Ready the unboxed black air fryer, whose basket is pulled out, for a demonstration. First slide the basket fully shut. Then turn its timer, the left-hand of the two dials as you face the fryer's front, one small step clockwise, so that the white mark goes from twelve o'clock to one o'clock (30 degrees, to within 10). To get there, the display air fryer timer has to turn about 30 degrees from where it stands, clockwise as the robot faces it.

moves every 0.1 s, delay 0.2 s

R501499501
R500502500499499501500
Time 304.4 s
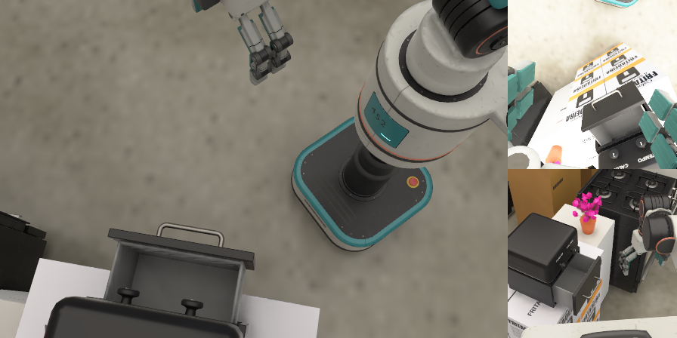C573 R494629334500600500558500419120e607568380

R499506498498498502500
R496514494496496505500
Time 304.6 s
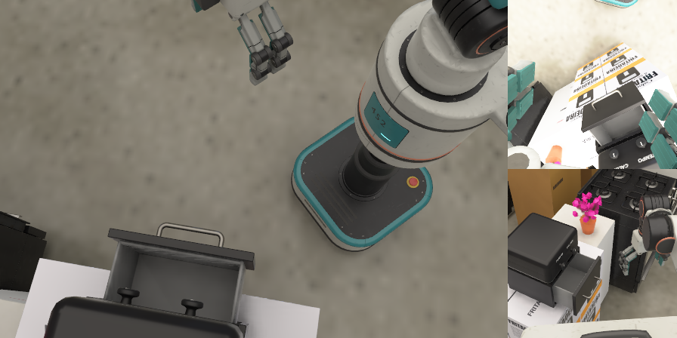C573 R494630334499600499559500419120e607568380

R492523490494493508500
R490530487493491510500
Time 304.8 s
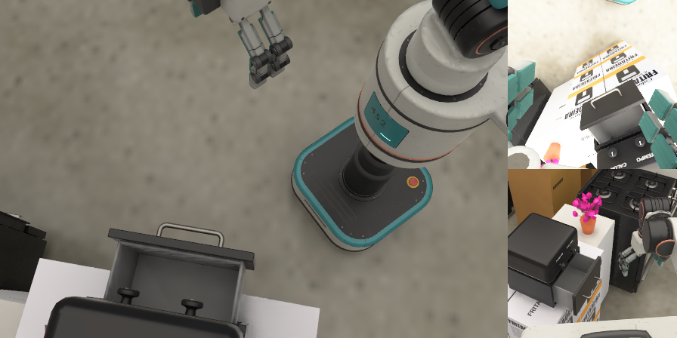C573 R493633333496600497561500421120e608568381

R488534485491490510500
R488535484490490510500
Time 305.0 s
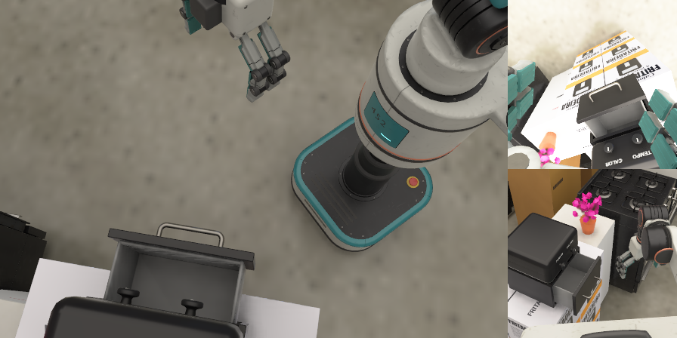C573 R490640330490599491567500425120e609568381

R488536484489490511500
R488536483489489511500
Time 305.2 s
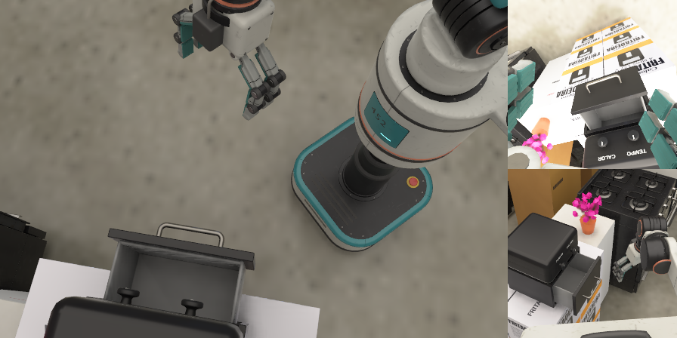C573 R488648326484597482572500431120e609568381

R488536483489489510500
R487536483488490509500
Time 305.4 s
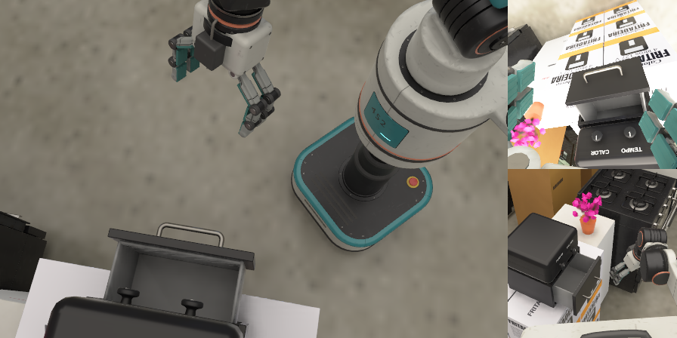C573 R485657322478594473578500437120e608568380

R488536483487490508500
R488535483487490508500
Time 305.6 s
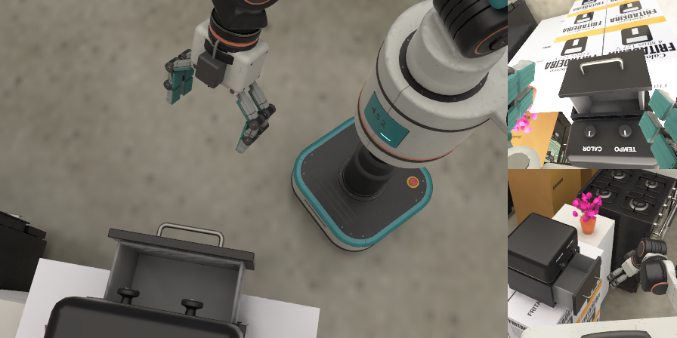C573 R482665317474589463583500444120e604567379

R488534483488490507500
R489533484487489507500
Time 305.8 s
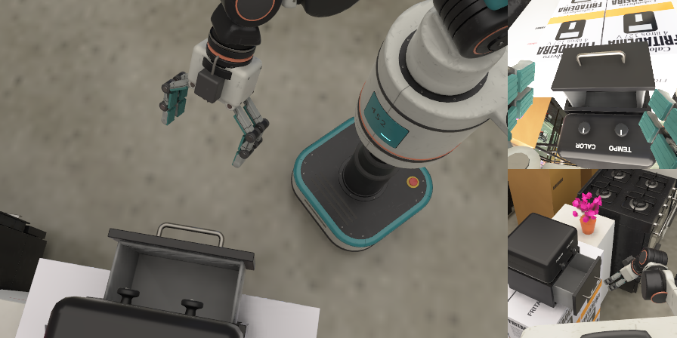C573 R479673313472583452587500450120e597567376

R489533484487489506500
R489532484487490505500
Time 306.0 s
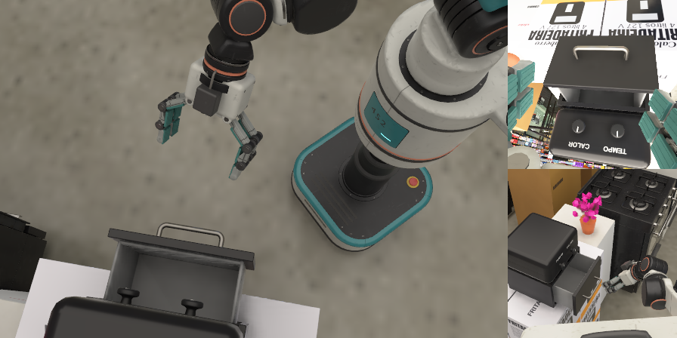C573 R477681309473577442591500458120e586568373

R490531483487490505500
R491529485487490505500
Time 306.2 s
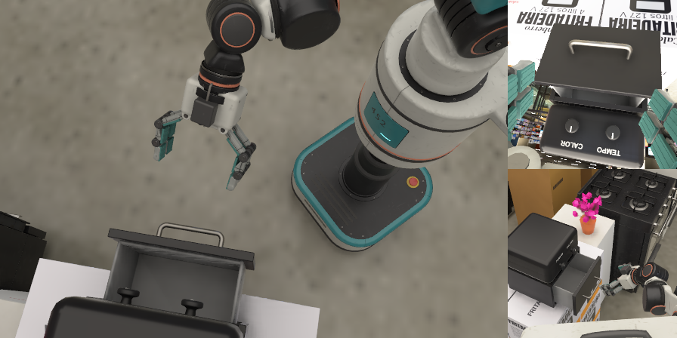C573 R474689305475569432594500465120e573570370

R492526486487490503500
R493522488489491502500
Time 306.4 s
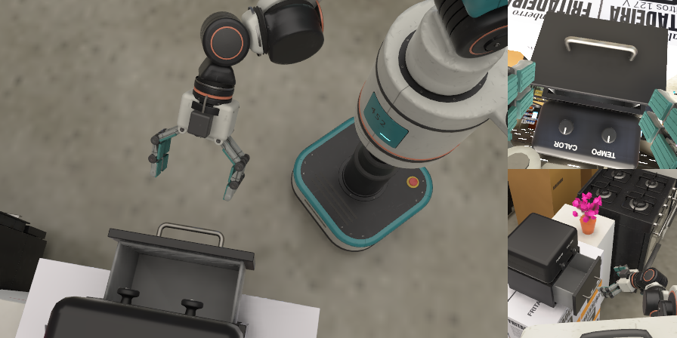C573 R472696301478561424596501472120e559575367

R494517491491493502500
R497511493494495501500
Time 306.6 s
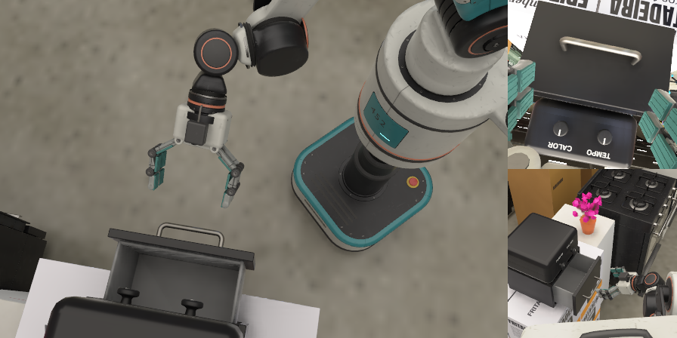C573 R470701298482553417598500479120e547581365

R499506496497496500500
R501502498498498500500
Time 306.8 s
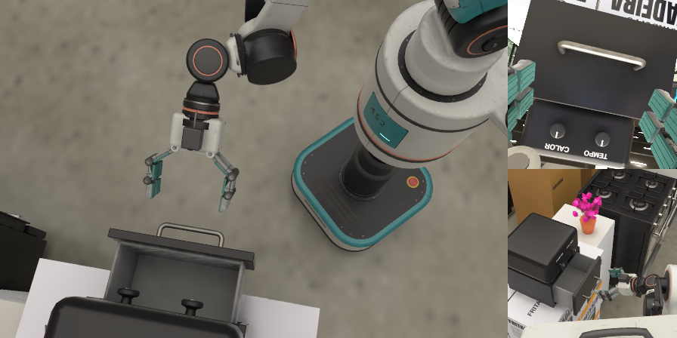C573 R469704296486548413599500484120e540585364

hold
R501499500
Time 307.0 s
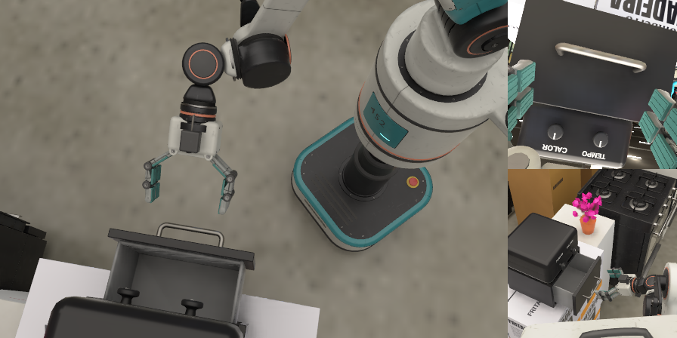C573 R469705296487547413599500485120e538586364

hold
hold
hold
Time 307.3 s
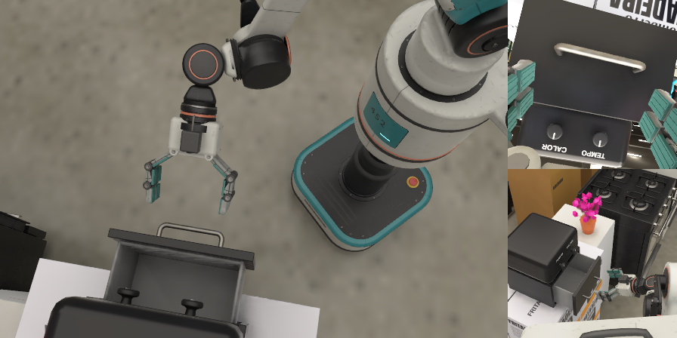C573 R469705296487547413599500485120e538586364

hold
R502497501
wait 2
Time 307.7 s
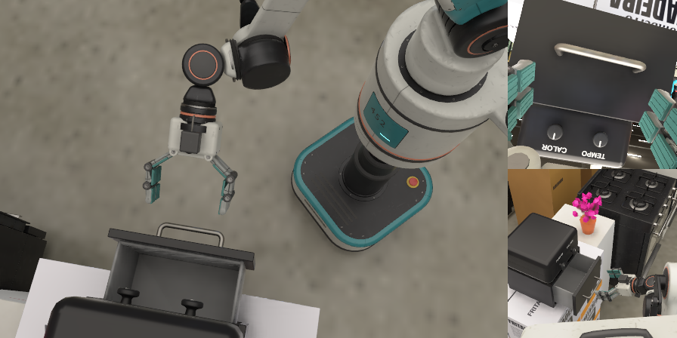C573 R469705296487547413599500485120e538586364

hold
R501499498500500501460
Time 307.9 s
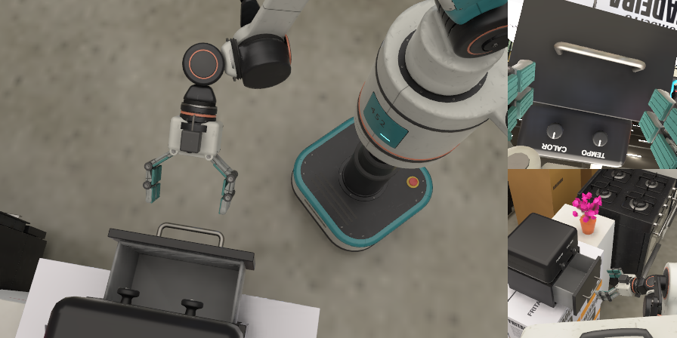C573 R469705296487547413599500485120e539586364

R501499495500500501460
R502499491500500500460
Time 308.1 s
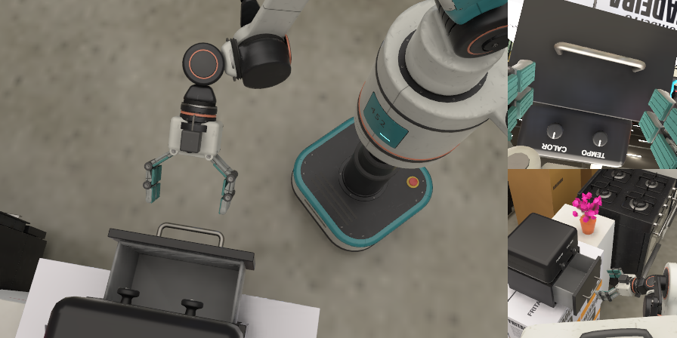C573 R469705296486547413599500485120e539586364

R501499487500501500460
R500499482500501500477
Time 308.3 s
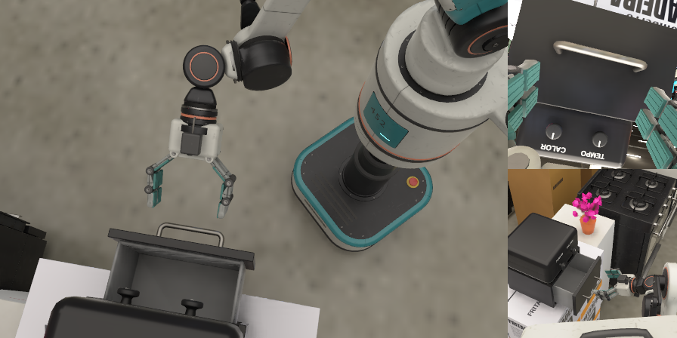C573 R469705294486547413599500485092e539586363

R500499477
R498499474
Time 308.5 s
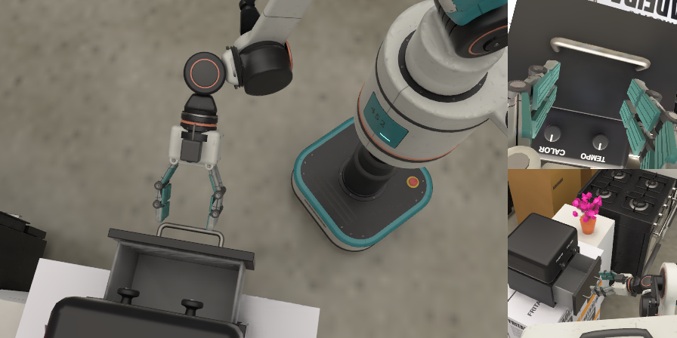C573 R469705290486547413599500484080e539587361

R497498472
R496498470
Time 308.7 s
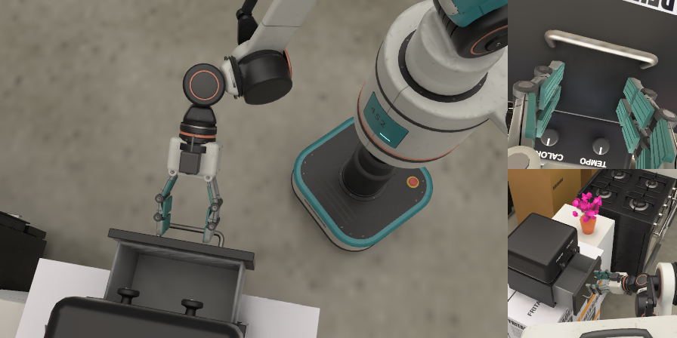C573 R468705284486547413599500484070e539587358

R495498469
R496498470
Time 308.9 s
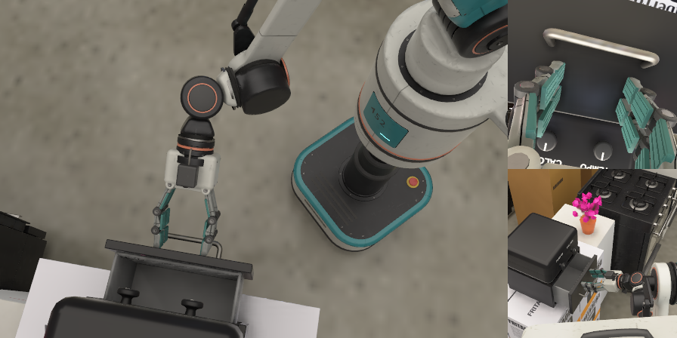C573 R467705276486547413599500484070e539588355

R496499471
R496499474
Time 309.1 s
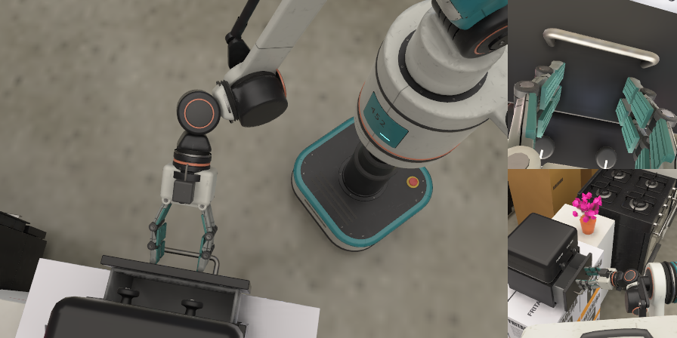C573 R466705271486547413599500484070e538589352

R497498478
R498498482
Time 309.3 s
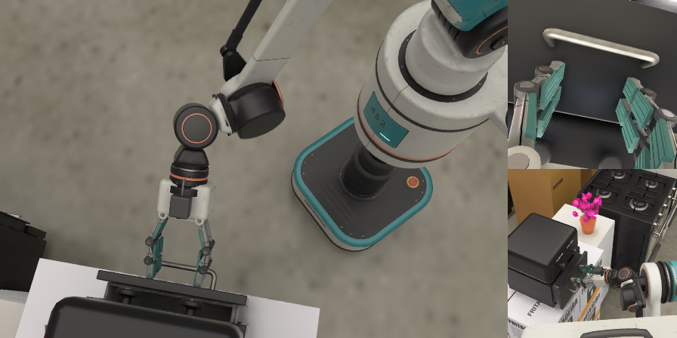C573 R465705266486547413599500484070e538590350

R499498485
R499498490
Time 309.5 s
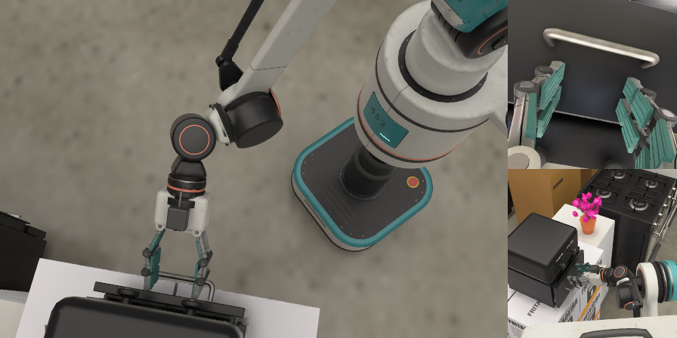C573 R464705261486547413599500484070e538590348

R500499492
hold
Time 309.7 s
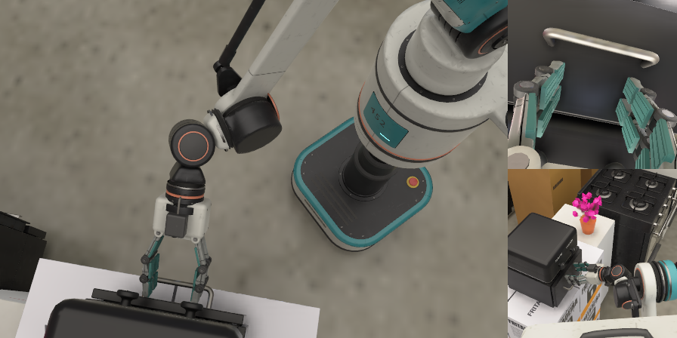C573 R464705260486547413599500484070e538591347

hold
hold
